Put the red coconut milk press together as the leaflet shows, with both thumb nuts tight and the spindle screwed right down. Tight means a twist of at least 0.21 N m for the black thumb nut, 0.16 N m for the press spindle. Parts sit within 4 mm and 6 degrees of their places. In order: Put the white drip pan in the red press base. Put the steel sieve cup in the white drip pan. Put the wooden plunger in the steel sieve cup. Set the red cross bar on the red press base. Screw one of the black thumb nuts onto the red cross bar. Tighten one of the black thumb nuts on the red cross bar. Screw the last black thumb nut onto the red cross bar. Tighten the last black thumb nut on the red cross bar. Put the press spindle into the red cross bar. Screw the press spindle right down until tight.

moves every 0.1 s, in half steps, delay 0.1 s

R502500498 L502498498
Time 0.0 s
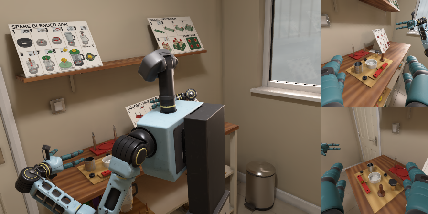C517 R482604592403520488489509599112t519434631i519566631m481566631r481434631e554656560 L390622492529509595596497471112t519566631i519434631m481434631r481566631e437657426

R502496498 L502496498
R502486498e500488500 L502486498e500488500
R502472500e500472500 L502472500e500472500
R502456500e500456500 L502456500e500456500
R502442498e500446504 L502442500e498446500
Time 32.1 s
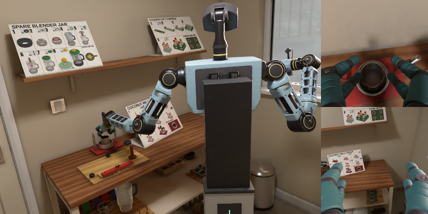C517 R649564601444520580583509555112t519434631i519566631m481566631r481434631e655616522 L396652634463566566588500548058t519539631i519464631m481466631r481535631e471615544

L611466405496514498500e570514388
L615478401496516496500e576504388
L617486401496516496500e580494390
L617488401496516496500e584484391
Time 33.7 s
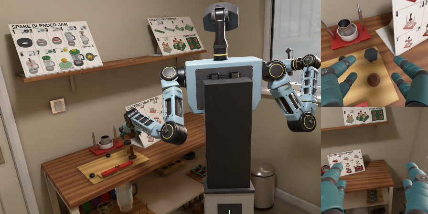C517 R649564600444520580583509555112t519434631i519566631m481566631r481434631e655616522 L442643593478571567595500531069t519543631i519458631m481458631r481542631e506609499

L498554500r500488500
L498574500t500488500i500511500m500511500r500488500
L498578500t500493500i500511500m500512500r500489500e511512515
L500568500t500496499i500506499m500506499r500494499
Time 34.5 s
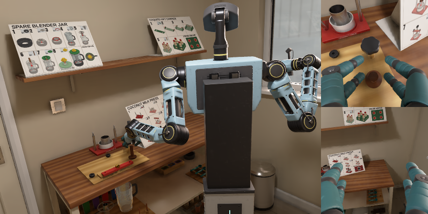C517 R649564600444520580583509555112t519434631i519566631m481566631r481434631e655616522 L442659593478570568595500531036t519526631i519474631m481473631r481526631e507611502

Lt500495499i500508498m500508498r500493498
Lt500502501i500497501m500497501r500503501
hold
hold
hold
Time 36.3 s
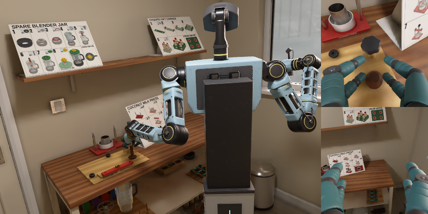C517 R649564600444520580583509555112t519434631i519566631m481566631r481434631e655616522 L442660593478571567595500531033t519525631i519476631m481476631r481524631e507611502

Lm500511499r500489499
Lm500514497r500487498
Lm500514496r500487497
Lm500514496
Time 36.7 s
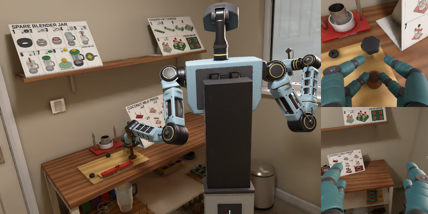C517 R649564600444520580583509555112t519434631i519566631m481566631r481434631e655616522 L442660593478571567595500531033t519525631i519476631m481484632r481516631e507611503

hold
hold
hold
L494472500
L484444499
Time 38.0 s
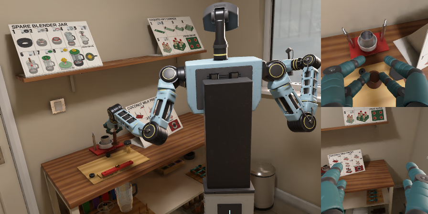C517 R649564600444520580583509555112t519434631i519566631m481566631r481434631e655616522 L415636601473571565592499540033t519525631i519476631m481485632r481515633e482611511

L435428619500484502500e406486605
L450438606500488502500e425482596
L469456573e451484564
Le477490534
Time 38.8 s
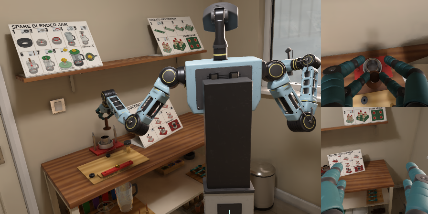C517 R649564600444520580583509555112t519434631i519566631m481566631r481434631e655616522 L401621624466571562587499549033t519525631i519476631m481485632r481515633e463608532

hold
hold
L504500500
hold
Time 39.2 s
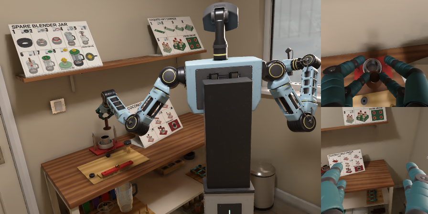C517 R649564600444520580583509555112t519434631i519566631m481566631r481434631e655616522 L401622624466571562587499549033t519525631i519476631m481485632r481515633e463608532

hold
hold
L485498517
L471498538
L454500560
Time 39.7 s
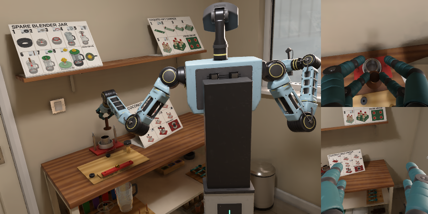C517 R649564600444520580583509555112t519434631i519566631m481566631r481434631e655616522 L401622625466571562587499549033t519525631i519476631m481485632r481515633e463608532

L447506568
L456526558
L471546536
L485566517
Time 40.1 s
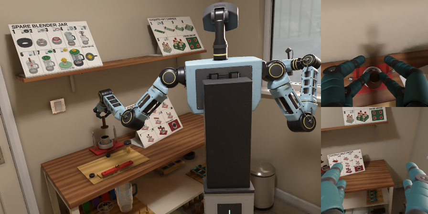C517 R649564601444520580583509555112t519434631i519566631m481566631r481434631e655616522 L393624636466571562587499549033t519525631i519476631m481485632r481515633e456603543

L494574504e515516511
L500572498
L502564498
L502542498
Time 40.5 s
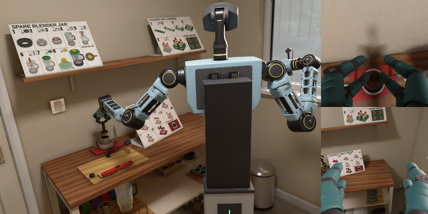C517 R649564600444520580583509555112t519434631i519566631m481566631r481434631e655616522 L392634638466571562587499549033t519525631i519476631m481485632r481516633e458605544

hold
L502508498
hold
hold
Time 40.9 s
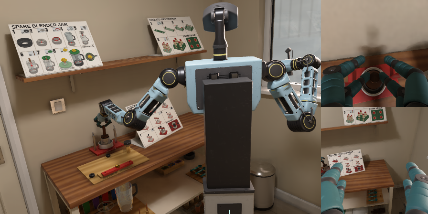C517 R649564601444520580583509555112t519434631i519566631m481566631r481434631e655616522 L392640638466571562587499549033t519525631i519476631m481485632r481515633e459606544

L502498498
hold
hold
L502496496
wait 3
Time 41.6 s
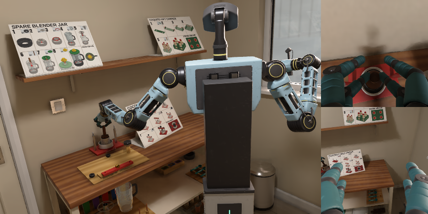C517 R649564600444520580583509555112t519434631i519566631m481566631r481434631e655616522 L392640637466571562587499549033t519525631i519476631m481485632r481515633e459606544

hold
L500500498
L500504498
L500506498
L502508498
L502508498
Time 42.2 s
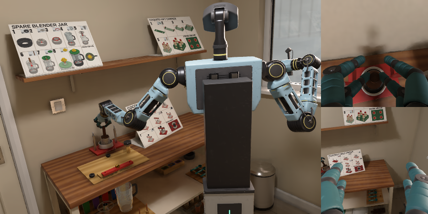C517 R649564601444520580583509555112t519434631i519566631m481566631r481434631e655616522 L392641637466571562587499549033t519525631i519476631m481485632r481515633e459606544

L502508498
L502508498
hold
hold
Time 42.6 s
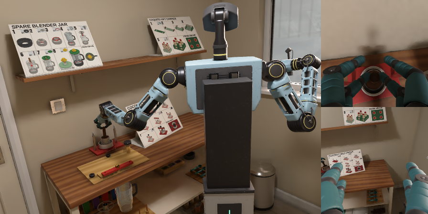C517 R649564601444520580583509555112t519434631i519566631m481566631r481434631e655616522 L392642637466571562587499549033t519525631i519476631m481485632r481516633e460606544

hold
hold
L502514498
L502530498
L502546498
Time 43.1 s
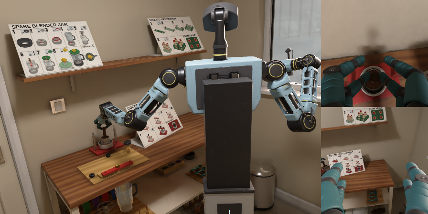C517 R649564600444520580583509555112t519434631i519566631m481566631r481434631e655616522 L392644637466571562587499549033t519525631i519476631m481485632r481515633e460606544

L500550498
L502548498e511510513
L502540498
L502532498
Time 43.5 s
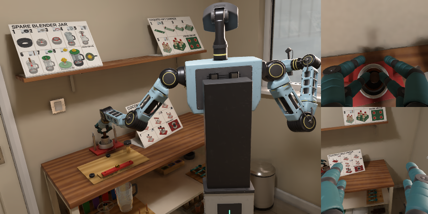C517 R649564601444520580583509555112t519434631i519566631m481566631r481434631e655616522 L392652637466571562587499549033t519525631i519476631m481485632r481516633e461607545

L502522498
L502514498
hold
hold
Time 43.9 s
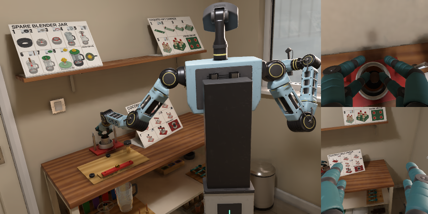C517 R649564601444520580583509555112t519434631i519566631m481566631r481434631e655616522 L392656637466571562587499549033t519525631i519476631m481485632r481515633e462608546

hold
Lm500489500r500511500
Lm500490499r500510499
Lr500509499
Lm500490499r500510499
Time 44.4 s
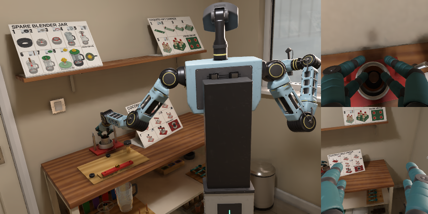C517 R649564600444520580583509555112t519434631i519566631m481566631r481434631e655616522 L392656637466571562587499549033t519525631i519476631m481478632r481522632e462608547

Lm500495500r500504500
Lm500498500r500502500
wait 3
L500472498t500504500i500496500m500499500r500501499
L500444498
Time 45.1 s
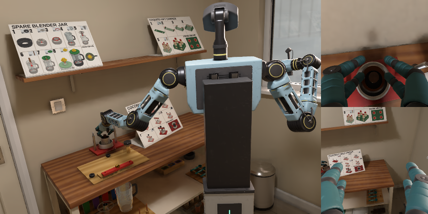C517 R649564601444520580583509555112t519434631i519566631m481566631r481434631e655616522 L392656637466571562587499549033t519525631i519476631m481473631r481527632e462608547

L500406498
L502382498e481484485
L502376498e479482492
L502386500498500500500
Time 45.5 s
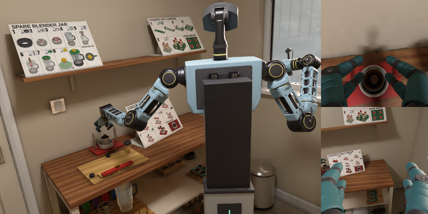C517 R649564601444520580583509555112t519434631i519566631m481566631r481434631e655616522 L392644637465570562587500549040t519528631i519472631m481472631r481528631e460606544

L502420500
hold
hold
hold
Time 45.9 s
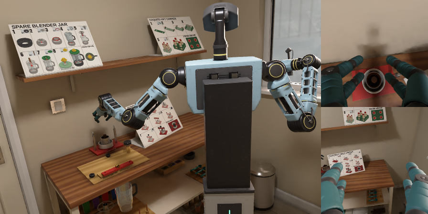C517 R649564600444520580583509555112t519434631i519566631m481566631r481434631e655616522 L392629637465571561587500549041t519529631i519472631m481472631r481528631e457604544

hold
hold
B497502496
B490509484
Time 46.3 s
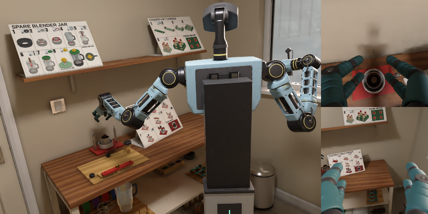C517 R649564600444520580583509555112t519434631i519566631m481566631r481434631e655616522 L392629637465571561587500549041t519529631i519472631m481472631r481528631e457604544

L500498496 B480520467
B470530451
B463536439
B459540433
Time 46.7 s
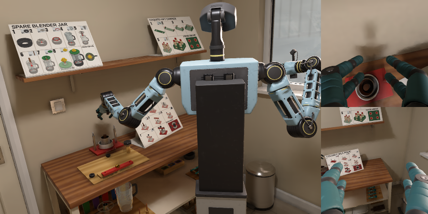C517 R647564578455520587589509544112t519434631i519566631m481566631r481434631e641616499 L397629649474571565593500537041t519529631i519472631m481472631r481528631e448604547

B458542432
B461539435
L502502506500500500500 B466533444
L504500504 B474525458
